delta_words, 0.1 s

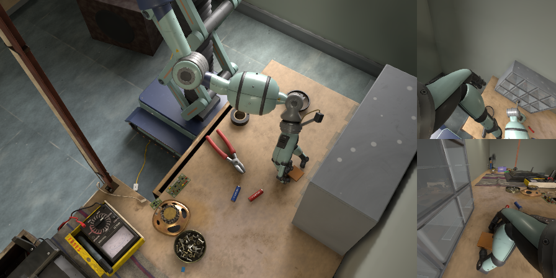R 214 1126 497, 39 82 -41, -71 -1 -70, 34, tips 16 14 109, 16 81 110, 6 43 74, -10 40 66. L 215 715 924, -19 64 -74, -95 -31 -3, 96, tips 15 12 123, 21 -106 124, 4 -106 125, -13 -107 122. Camera 1127, -4 87 49, 100 4 0

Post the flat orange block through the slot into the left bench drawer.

R down 7 near 1 tipaway 0 close 1t499500500i500498499m500500500r500500500 L right 1 down 1 near 2 tipaway 0
